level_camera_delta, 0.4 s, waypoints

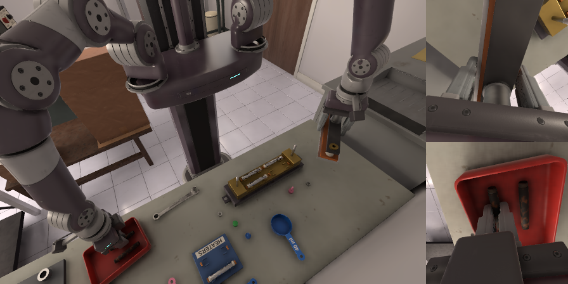R -330 599 147, 0 100 0, 63 0 -78, 11. L 339 470 431, 0 100 1, -91 0 41, 56. Base. Camera 1436, -7 76 65, 100 9 0

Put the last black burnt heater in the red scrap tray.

R499501500500500500512 L500496500500500500490 B500500500
